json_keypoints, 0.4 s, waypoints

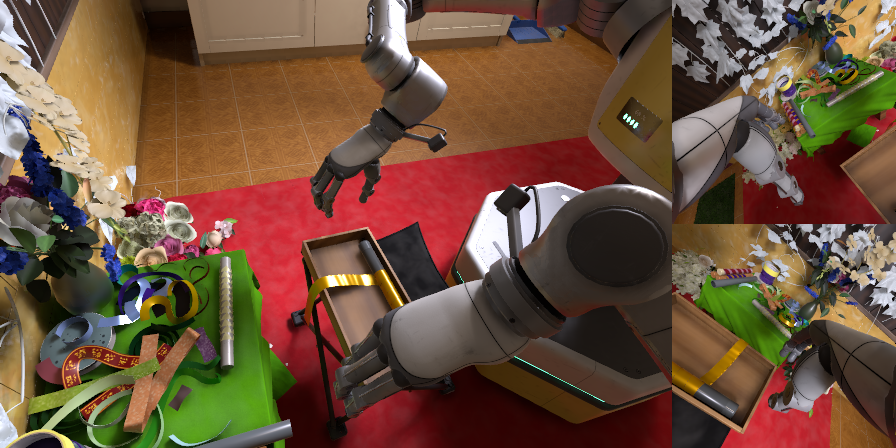R 557 -152 424, 6 3 -100, 98 19 7, 63, tips 12 11 134, 25 90 136, 7 91 135, -11 91 132. L 609 195 540, 0 0 -100, -100 0 0, 104, tips 9 10 133, 25 -112 135, 6 -113 135, -11 -113 131. Camera 741 312 938, -22 -62 -76, -96 27 6
{"right": {"points": [548.8, -156.1, 543.5, 515.7, -160.0, 420.9, 597.4, -144.4, 426.7], "thumb": [12.1, 11.0, 134.3], "index": [24.8, 90.4, 135.5], "middle": [6.6, 90.7, 135.4], "ring": [-11.4, 91.0, 131.5]}, "left": {"points": [609.4, 195.4, 660.2, 547.3, 195.4, 540.3, 671.0, 195.4, 540.1], "thumb": [8.8, 9.9, 133.1], "index": [24.9, -112.5, 134.8], "middle": [6.5, -112.6, 135.3], "ring": [-11.3, -113.2, 131.3]}}

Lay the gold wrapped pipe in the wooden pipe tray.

{"right": {"points": [548.4, -155.8, 541.9, 515.3, -159.8, 419.3, 596.9, -144.2, 425.1], "thumb": [11.9, 10.8, 134.3], "index": [24.7, 90.6, 135.6], "middle": [6.6, 90.8, 135.4], "ring": [-11.4, 90.5, 131.5]}, "left": {"points": [609.3, 195.6, 660.1, 547.3, 195.6, 540.2, 671.0, 195.6, 540.1]}}
